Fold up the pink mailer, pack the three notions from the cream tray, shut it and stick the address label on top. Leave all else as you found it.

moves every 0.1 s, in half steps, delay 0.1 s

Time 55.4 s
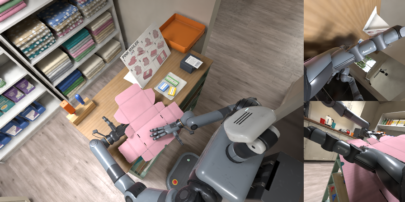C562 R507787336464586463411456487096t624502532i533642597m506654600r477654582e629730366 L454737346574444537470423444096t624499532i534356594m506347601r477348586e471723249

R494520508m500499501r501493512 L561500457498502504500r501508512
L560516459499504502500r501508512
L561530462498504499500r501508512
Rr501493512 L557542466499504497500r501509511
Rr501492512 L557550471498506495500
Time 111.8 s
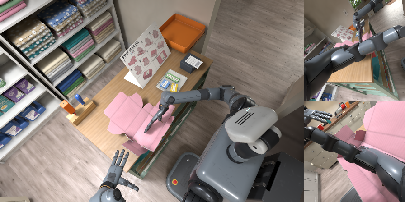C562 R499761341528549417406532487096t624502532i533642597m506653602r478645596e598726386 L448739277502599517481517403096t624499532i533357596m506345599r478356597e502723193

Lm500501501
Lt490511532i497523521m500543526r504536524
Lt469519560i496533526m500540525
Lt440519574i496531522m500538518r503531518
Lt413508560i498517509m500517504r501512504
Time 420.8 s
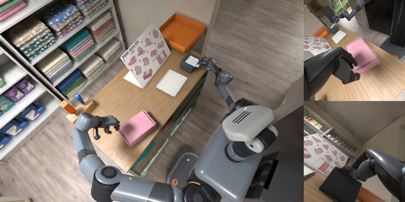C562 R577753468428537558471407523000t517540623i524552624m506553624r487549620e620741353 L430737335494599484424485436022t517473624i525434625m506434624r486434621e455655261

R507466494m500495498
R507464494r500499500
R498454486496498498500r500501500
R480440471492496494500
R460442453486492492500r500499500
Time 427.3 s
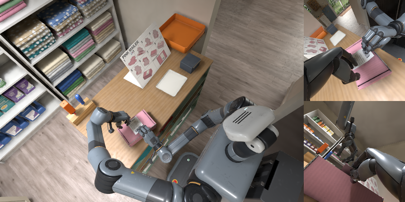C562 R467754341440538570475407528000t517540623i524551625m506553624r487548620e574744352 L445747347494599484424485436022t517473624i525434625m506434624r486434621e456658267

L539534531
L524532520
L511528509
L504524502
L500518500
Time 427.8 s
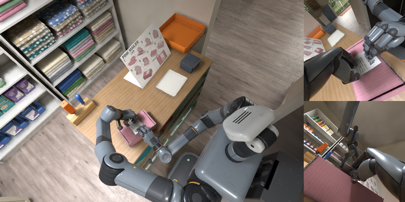C562 R467754341440538571476407529000t517540623i524551625m506553624r487548620e574744352 L453755352494599484424485436022t517473624i525434625m506434624r486434621e457663273

L499518497m500499501
L497524497
Lm500497502
R498500499 L495522496i500497501m500496503
Li500496501m500495503r500498501
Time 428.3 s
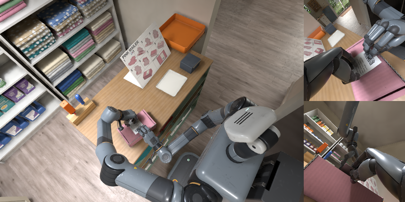C562 R467754341440537571476407529000t517540623i524552625m506552624r487548620e574744352 L453756353494599486425486436019t517473624i525437624m506437623r486435620e457664273

Lm500494504r500497501
Rt503511496i499493497m500496498 Li500495502m500493504
R495490502491498491500t501504499i500497499m500499499 Li501494502m500492504
R490480507481498483500t500499500i500501500m500501500 Lr500496501
R490482508474500480500t500499500i500501500r500502500 Li501493502m500491505
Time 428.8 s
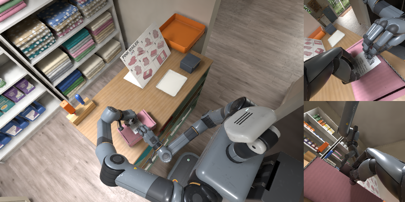C562 R467752342442545568470411534000t517539623i524552625m506552623r487548620e575744352 L453756353494599486425486436019t517473624i525437624m506437623r486434621e457664273

R490490508472500479500t500498500i500502500m500502500r500503500e508504493 Lm500491505
R490496508475500478500t500498500i500503500m500503500r500504500e504504491 Li501492502m500490505
R489496510475500478500t501495500i501506500m500506500r499507500e501504487 Lm500490505
R489498510474500480500t501492500i501510500m500508501r499511501 Li501492501m500489504
R491498509474500480500t501491500i501508500m500507501 Li501491501m500488505
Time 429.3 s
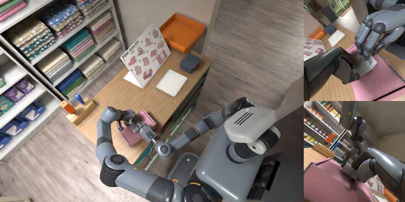C562 R465751343453571553455429554009t516533623i524558625m506558624r487556620e576745349 L453756353494599486425486436020t517473624i525436625m506437624r486432621e457664273

R491498511475500478500t501492500r499507501 Lr500500501
R489500510475502478500 Lm500487505
R489500510473502477500r500502500e480496491
R491502511474500480500t501499500e474492508 Lm500487505r500501500
R496500505482500485500t501501500e481492513 Lm500486505
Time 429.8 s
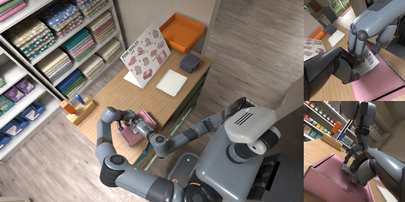C562 R464751344467588535445452568021t516525623i525563625m506563624r486563621e574745345 L453756353494599487425486436022t517473624i525432625m506436624r486432622e457664273

R504502495493500492500e491496511 Lr500501499
R507500490497500497500t501502500e495498511 Li500495501m500485505r500501499
R508500488e498498510
R508498486496500498500e499498502 Li500496502m500484505
R512496483496500498500
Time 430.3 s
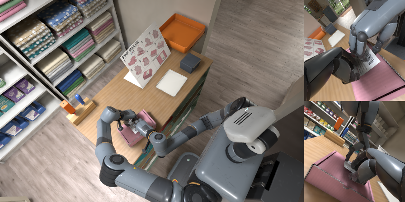C562 R466751342472591530442459571017t518530623i525563625m506563624r486563621e571744349 L453756353494599486424487436022t517473624i525432625m506436624r486434621e457664273

R519494487497500497500t499501500 Li500497501m500484505
R526488492497500497500t499502500 Lm500484505
R535478505 Li500498500m500484504
R544472520500500500500
R552474541504500502500 Li500499500m500483504
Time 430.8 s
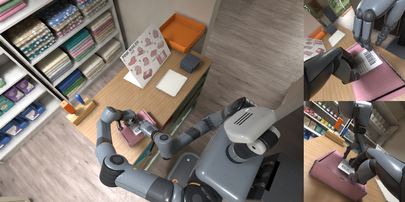C562 R476746340473592528441461571017t517530623i525563625m506563624r486563621e577745348 L453756353494599487425487436023t517473624i525432625m506435624r486434621e457664273

R556476560505502504500 Lm500483505
R558478572505502504500
R556480576506500505500 Li500500501m500483505
R557482578507500503500 Lm500482505
R555484573507500503500 Li500501500
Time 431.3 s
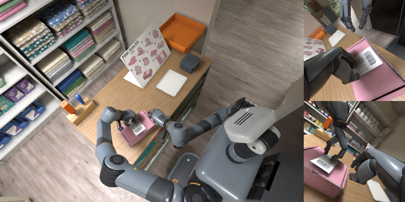C562 R490740356469589532443455569016t517530623i525563625m506563624r486563621e592745356 L453756353494599487425487435023t517473624i525432625m506435624r486434621e457664273

R533490548
R509498519
R496502505500502500500 Li500501500
Lm500481505
R497502503t500498500i500503500m500503500r500503500
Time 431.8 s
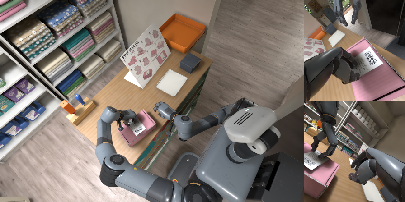C562 R497737364468588535444453568016t517530623i525563625m506563624r486563621e603743361 L453756353494599487425487436023t517473624i525433625m506435624r486434621e457664273

R501502513t500492500i501508500m500509500r499508500 L498518495
R502500525t500487500i501513500m500514500r499514500 L501508494i500502500
R504500530t500483500i502516500m500514500r499513501 L502498495m500482505
R507498529t500481500i502518500m500516500r499516500 L505490494
R509498528t500485500i501514500m500515500r499514500 L507484494m500488503
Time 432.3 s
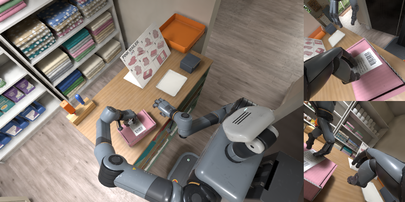C562 R498737368468588535444453568045t517516623i526578625m506577624r485577621e605742362 L453754352494599486425486436026t517473624i525434625m506426627r486434621e456663272

R509498528t500490500i501509500r499511500 L508482493i500499500m500496502
R508498526 L519484473m500511498
R508498526r500502500 L531490450m500515496
R506498525 L538500445m500514496
R508498526 L537508453m500508497
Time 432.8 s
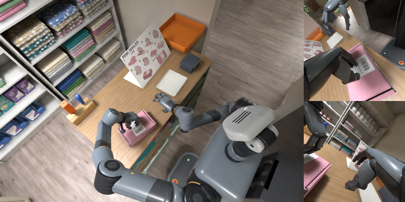C562 R500737376468588535444453568070t517503623i527590625m506590624r484590621e610740364 L458751345493599485425485436025t517473624i525434625m506429627r486434621e456657267

R509498528e515488516 L524518476
R507498529 L511526494
R507498529 L504526502
R507500527 L499520502
R508498526 L500518500
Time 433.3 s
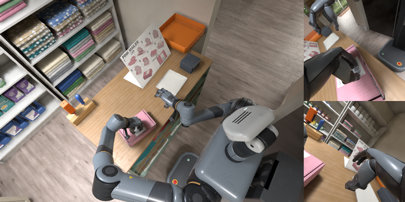C562 R502736383468588535444453568070t517503623i527590625m506590624r484590621e614737367 L462756340494599484425485436022t517473624i525434625m506434624r486434621e455657262

R508498526 L499518497m500499501
R507498527 L497520497m500498501
R505500528 Lm500497502
R503500528 Lm500495502r500499501
R503500528
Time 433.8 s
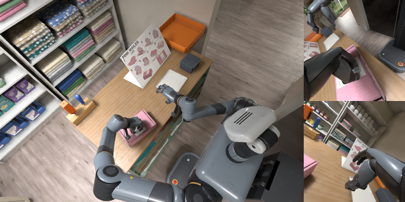C562 R505735390468588535444453568070t517503623i527590625m506590624r484590621e618734369 L463756341494599486425486436020t517473624i525436624m506437623r486435620e454658263

R503500519 Li500497501m500494503r500498501
Lm500493503
R497500503 L495518496i500496501
Lm500492504r500497502
hold
Li500496501m500491504
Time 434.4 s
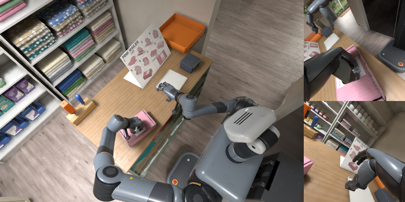C562 R506735393468588535444452568070t517503623i527590625m506590624r484590621e620733370 L463756341494599486425486436020t517473624i525435624m506436623r486434621e454658262

R495504502
R494504504 Lm500490504
L497520497496500500500i500496501r500497501
Lm500489504
hold
hold
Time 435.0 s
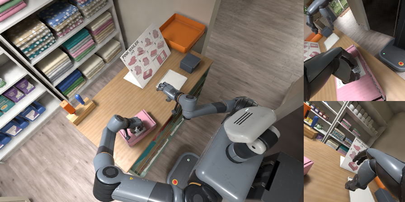C562 R506735393468588535444452568070t517503623i527590625m506590624r484590621e620733370 L463756340493599486425486436021t517473624i525434625m506436624r486434621e454658262

R505500518e512488508 L492488494t500505500i501491501m500483504r499492501
R515496531e524480511 L486458487t500510500i502484500m500476503r499491500
R520494533 L475436478t500515500i502484499m500476499r499485499
R525492531 L464432462t500518500i501486499m500488497r499485499
R525490531 L452444446t500516500i501489500r499487500e504466451
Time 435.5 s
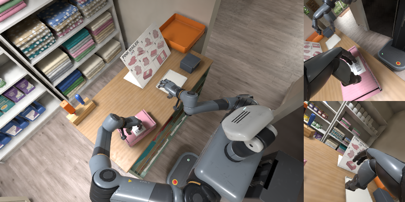C562 R510734400468588535444453568071t517503623i527590625m506590624r484590621e625729371 L457745336493599485425485436057t517486624i527416625m506409626r484418621e455651256

R523492532 L442462434m500501499r499491500
R520494533 L437472436i500497500
R520494533 L437474436e500506445
R524494535 L437472434
R525492533 L443472437
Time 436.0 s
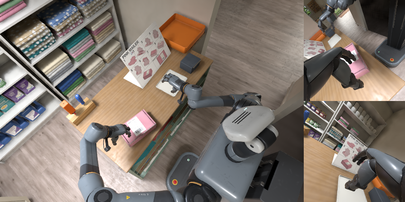C562 R515732408468588535444453568071t517503623i527590625m506590624r484590621e631725371 L442737320494599485425485436070t517497624i528410625m506410625r484410621e455649244

R523492532 L451476447
R522494530 L463482461
R513496519 L479492479
R505498509
hold
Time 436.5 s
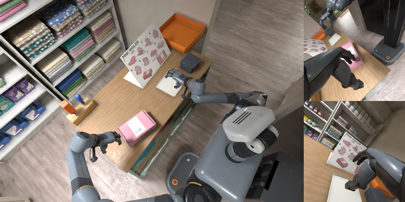C562 R520730415468588535444453568071t517503623i527590625m506590624r484590621e637722370 L432732310494599485425485436070t517497624i528410625m506410625r484410621e456649236

hold
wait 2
R501500498
R503500497
hold
hold
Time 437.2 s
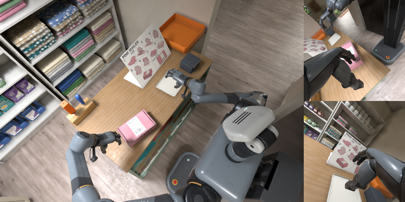C562 R521730415468588535444452568071t517503623i527590625m506590624r484590621e637722370 L432732310493599484425485436070t517497624i528410625m506410625r484410621e456649236

hold
hold
hold
hold
hold
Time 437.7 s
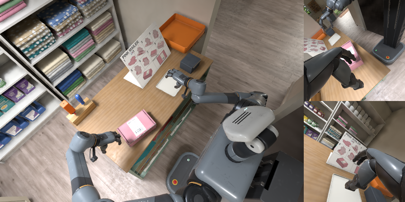C562 R521730415468588535444452568071t517503623i527590625m506590624r484590621e637722370 L432732310493599484425485436070t517497624i528410625m506410625r484410621e456649236

hold
hold
hold
hold
hold
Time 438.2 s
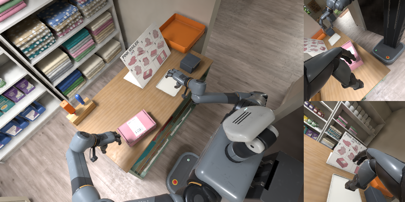C562 R521730415468588535444452568071t517503623i527590625m506590624r484590621e637722370 L432732310493599484425485436070t517497624i528410625m506410625r484410621e456649236

done
